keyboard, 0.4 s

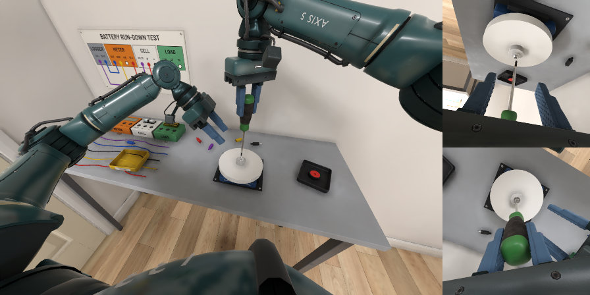R 67 178 362, 1 100 -1, -90 0 -43, 29. L 1 260 370, 64 76 -10, 17 -1 99, 56. Base. Camera 1242, 0 65 76, 100 0 0

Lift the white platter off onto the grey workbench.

R> d51 r22 s36 e13 x29
